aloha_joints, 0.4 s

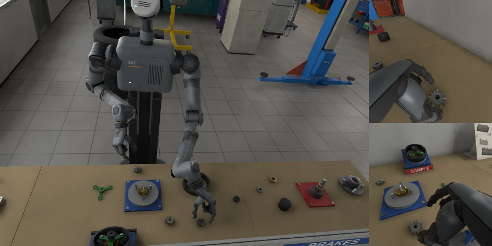R joints -32 21 -46 131 -35 -56 96, 369 -64 99, 28 53 -80, 82 -56 -8, 35, tips 17 11 124, 27 82 125, 6 44 75, -13 40 67. L joints 22 13 -21 67 -22 -63 124, 687 274 32, 53 -18 -83, -20 -98 9, 35, tips 17 -11 124, 27 -81 125, 6 -44 75, -13 -40 67. Torso joints 733. Base. Camera 1276 1 1034, -77 16 -62, 10 99 13
[0.377, 0.229, -0.359, 1.169, -0.383, -1.097, 2.156, 0.36, 0.017, -0.011, 0.124, 0.027, -0.081, 0.125, 0.006, -0.044, 0.075, -0.013, -0.040, 0.067, -0.551, 0.363, -0.806, 2.283, -0.615, -0.977, 1.668, 0.37, 0.017, 0.011, 0.124, 0.027, 0.082, 0.125, 0.006, 0.044, 0.075, -0.013, 0.040, 0.067, 0.733, 0.000, 0.000, 0.000]

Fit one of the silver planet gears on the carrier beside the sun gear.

[0.416, 0.208, -0.370, 1.067, -0.407, -1.060, 2.212, 0.37, 0.017, -0.011, 0.124, 0.027, -0.081, 0.125, 0.006, -0.044, 0.075, -0.013, -0.041, 0.067, -0.551, 0.363, -0.806, 2.283, -0.614, -0.976, 1.668, 0.37, 0.017, 0.011, 0.124, 0.026, 0.082, 0.125, 0.006, 0.044, 0.076, -0.013, 0.040, 0.066, 0.733, 0.000, 0.000, 0.001]
